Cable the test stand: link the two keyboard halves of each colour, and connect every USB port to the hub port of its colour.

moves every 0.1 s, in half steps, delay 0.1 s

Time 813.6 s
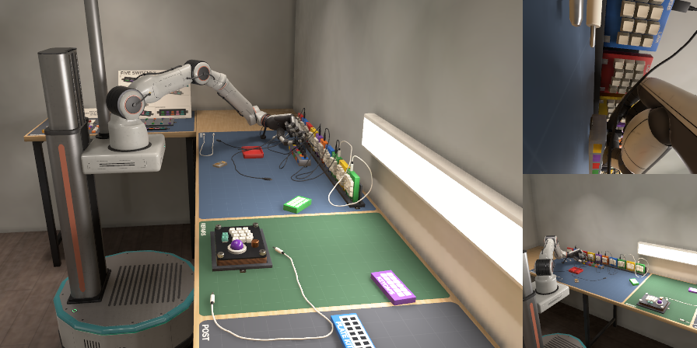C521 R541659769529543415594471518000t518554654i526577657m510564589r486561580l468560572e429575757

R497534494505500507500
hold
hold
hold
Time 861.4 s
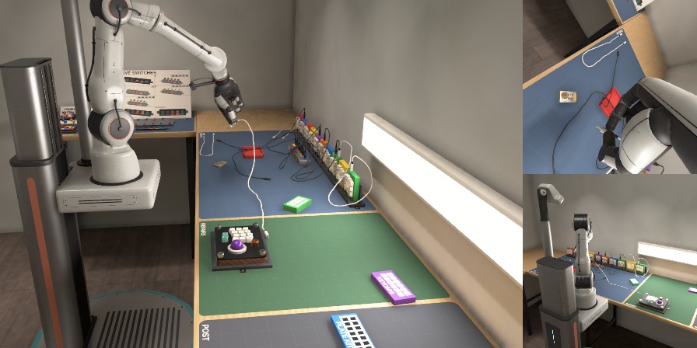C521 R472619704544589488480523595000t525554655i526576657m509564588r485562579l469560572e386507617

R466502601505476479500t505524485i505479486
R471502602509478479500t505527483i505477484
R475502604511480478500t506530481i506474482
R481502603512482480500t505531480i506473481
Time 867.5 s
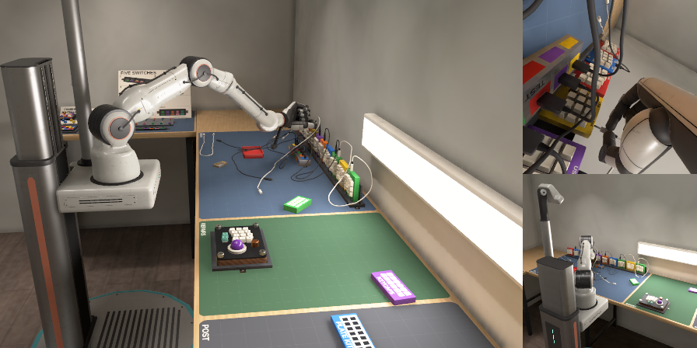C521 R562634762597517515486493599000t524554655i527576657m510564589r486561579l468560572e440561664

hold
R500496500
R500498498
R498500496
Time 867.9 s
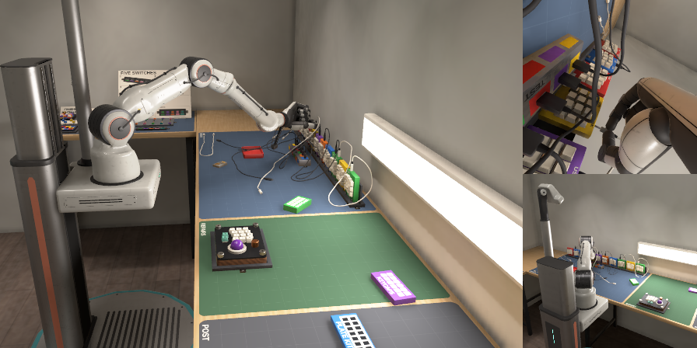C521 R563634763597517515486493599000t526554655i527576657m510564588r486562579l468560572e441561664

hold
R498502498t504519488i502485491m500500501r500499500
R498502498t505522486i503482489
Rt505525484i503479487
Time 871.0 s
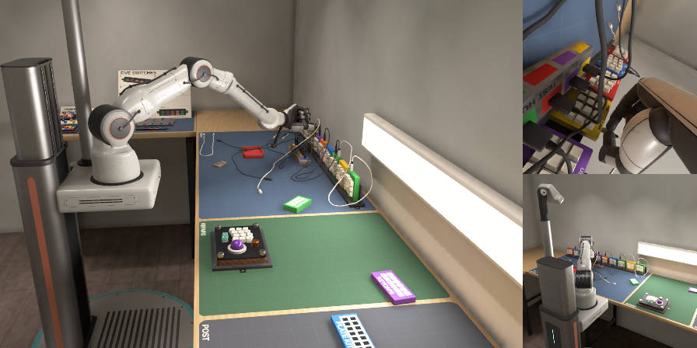C521 R563638763597521513486502599000t524554655i526576657m510564589r486561579l468560572e440561664

R498494500t503523487i505478485
R498496500t501508496i502492496
Rt500499500i500501500
Rt500499500
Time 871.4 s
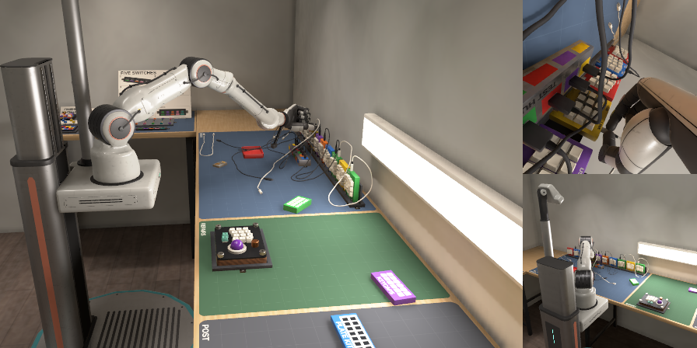C521 R562638763597521513486502599000t525554655i527576657m510564589r486561579l468560572e440561664

R500498498t500498500i499502500
Rt500498500i500503500
R492496497t500494500i499507500m500499502r500499502l500499502
R483494494t499494499i499507499m500499508
R473488493t499497499i499504499m500497511r500497508l501497507
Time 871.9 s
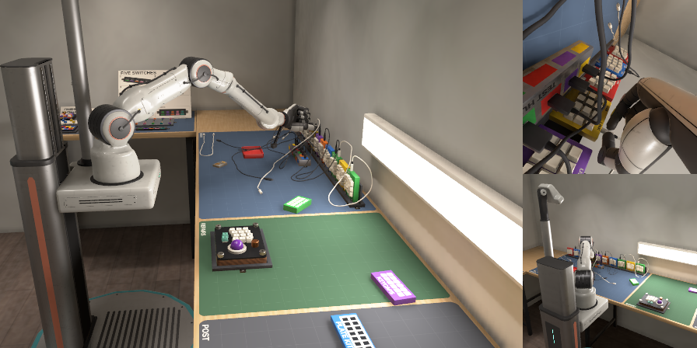C521 R562638763597521513486502599001t525550655i526580657m510564589r486561580l468559572e440561664

R465482492t500502500m499498510r500498506l501498504
R453468492m499498505r500496506l501498508
R448462490m500500503r500498505l501499506
R465474492m500501503l501499505
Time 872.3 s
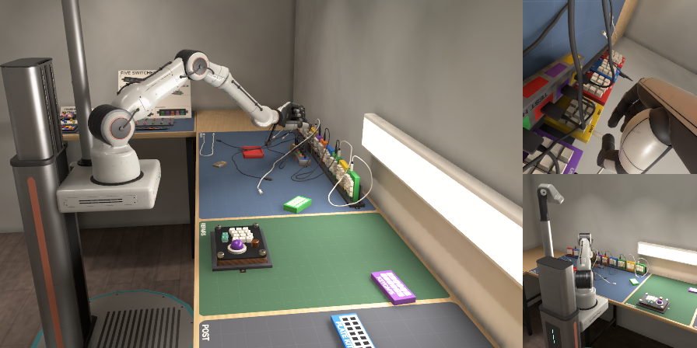C521 R554634762597521514485502599003t524548655i525585657m509560601r486557587l469556579e436553663

R487490496m500501503r500500503
Rr500501502l501500501
Rm500501502r500501502
R496494499t500497500i500503500r500501502
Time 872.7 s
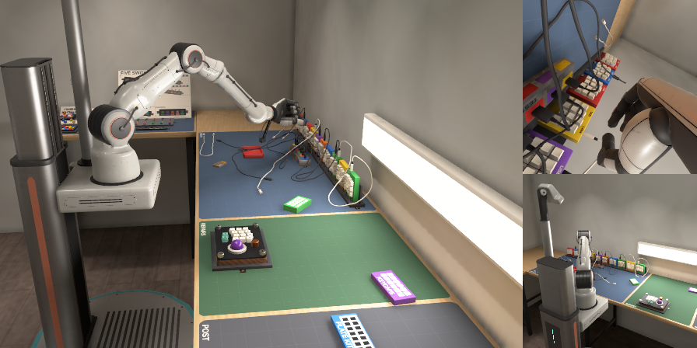C521 R550631761597521514486502599002t524549655i525585657m509561604r486556592l470555584e433549662

R485482496t500496500
R473466491498500502500
R457456475495496507500
R449454462489490511500
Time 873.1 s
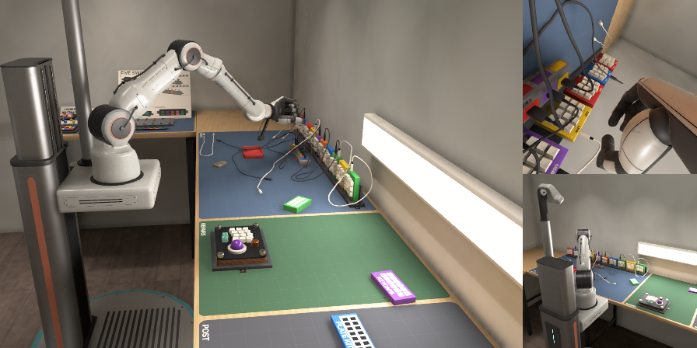C521 R547628761597522514486502599008t524546655i525588657m509562605r486557594l470555584e431545661

R454464455486486514500
R466478456484486516500
R474488457484488516500
R479490460486488514500
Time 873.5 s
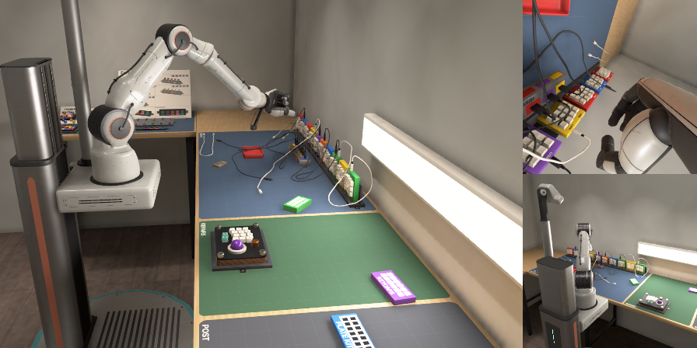C521 R538621753593531520476510597008t524545655i525588657m509562605r486557594l470555584e424532652

R481494462486490514500
R483496464486490514500
R484496466488490514500
R485498464488490514500
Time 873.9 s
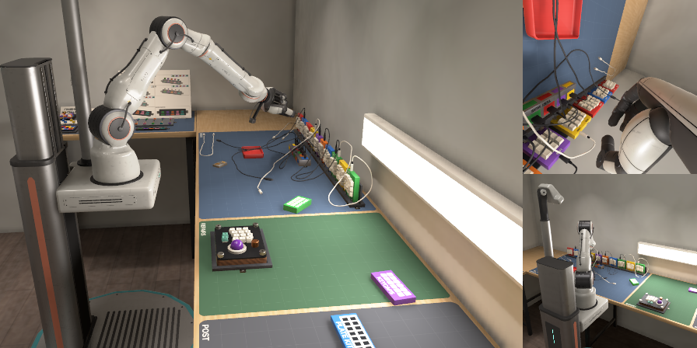C521 R533620745588542524466517593008t524545655i525588657m509562605r486557594l470555584e422526645

R483500462488490514500
R482502456486490514500
R482502454484488516500
R481502446480486519500
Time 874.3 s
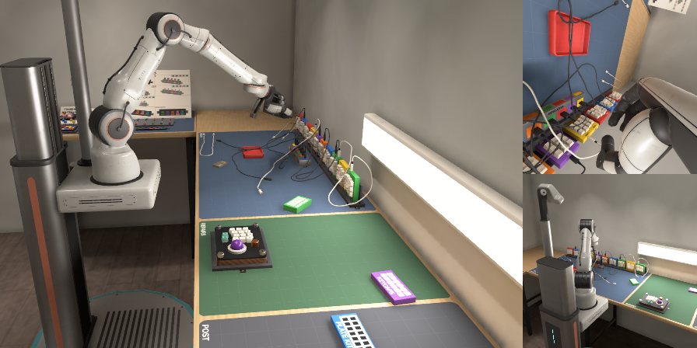C521 R529620738581552526457522588008t524545655i525588657m509562605r486557594l470555584e420523640

R478504438476482521500
R477508430475480523500
R479510430475482523500
R479512430475482523500
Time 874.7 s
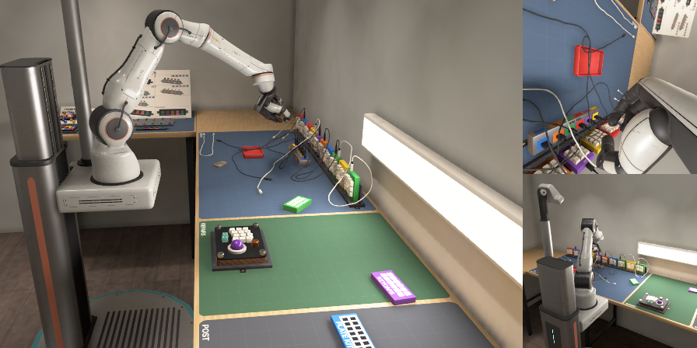C521 R524622726569566528442528577008t524545655i525588657m509562605r486557594l470555584e421522636

R479514428475482523500
R481514428475480523500
R483516430475480523500
R483516430475480523500
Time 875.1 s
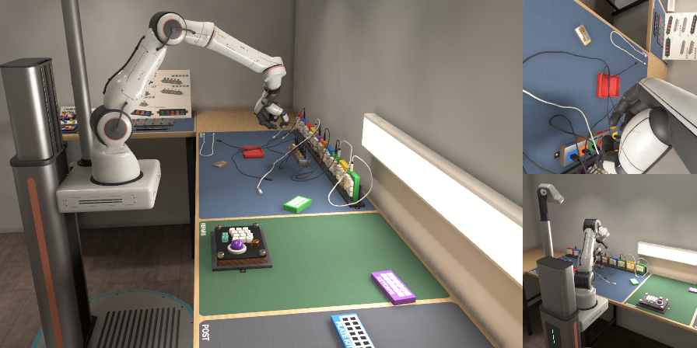C521 R519626711554581524427530562008t524545655i525588657m509562605r486557594l470555584e424523634

R481518428473480524500
R481518430473482524500
R483522430475482523500
R483524430475480523500
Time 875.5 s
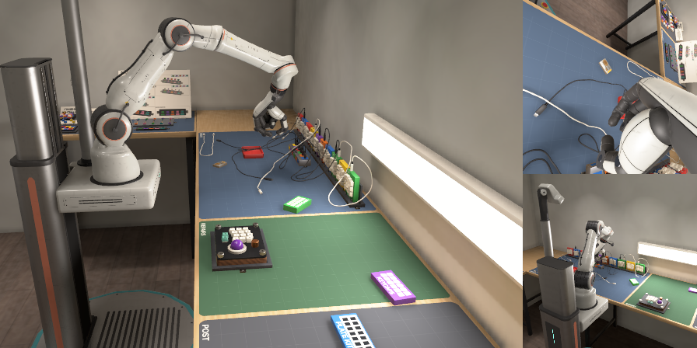C521 R514630695536592515415526545008t524545655i525588657m509562605r486557594l470555584e431528634

R483526430475480523500
R483528430472480522500
R483530430472480522500
R483534432475480523500
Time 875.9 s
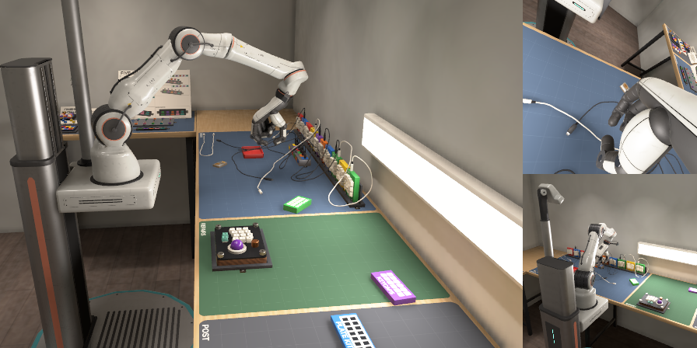C521 R509636680519598502405518527008t524545655i525588657m509562605r486557594l470555584e438535636

R483538432475480523500
R484546434474482521500
R484552438478484519500
R488554449485488512500
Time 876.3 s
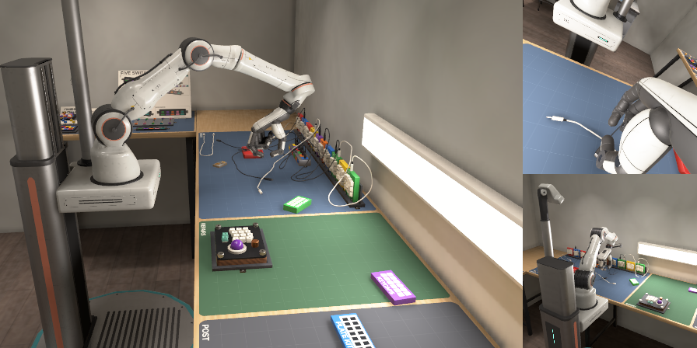C521 R505644665504599486401505510008t524545655i525588657m509562605r486557594l470555584e445544638

R492550469
R494532485
R497512492498500500500
hold
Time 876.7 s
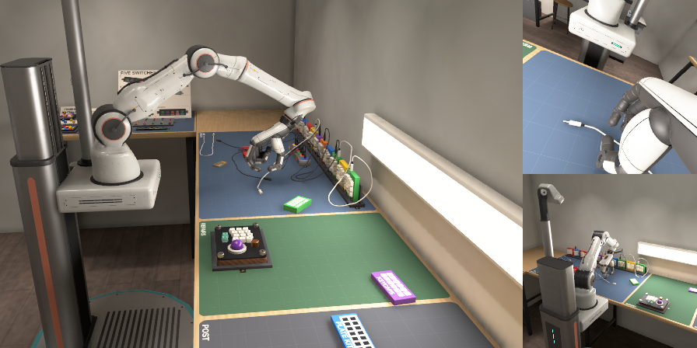C521 R503654657499598480400500505008t524545655i525588657m509562605r486557594l470555584e449549639

hold
R491508473500490498500
R485520447500480498500
R484528436500476500500
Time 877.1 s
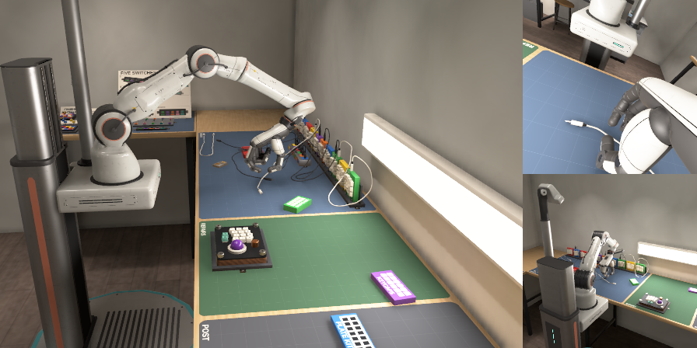C521 R502655655500598479400500502008t524545655i525588657m509562605r486557594l470555584e448548638

R484532439500476500500
R486534453500476500500
R490534469500476498500
R494528485
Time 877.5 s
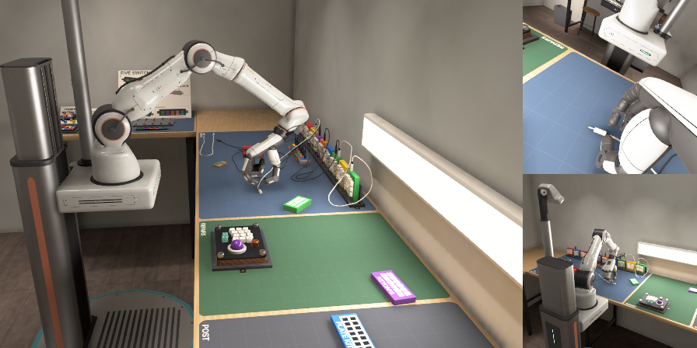C521 R499663643503598480401500484008t524545655i525588657m509562605r486557594l470555584e447545636

R497522494
R498514498
R498510498
R498504498500498500500
